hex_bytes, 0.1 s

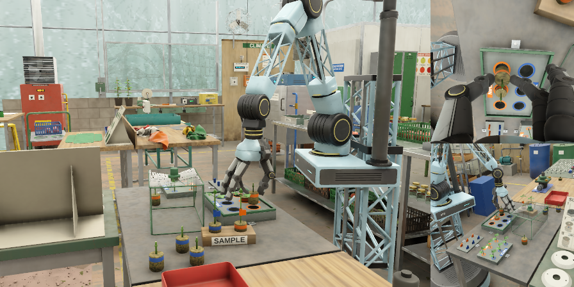R 126 358 1206, 1 100 0, -95 1 -30, 30, tips 0 -28 176, 30 97 176, 0 26 178, -30 95 176. Base. Camera 451, 0 16 99, 100 1 0

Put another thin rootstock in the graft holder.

7F4805833800800800E5C800800800800800800800800800800800800800800800
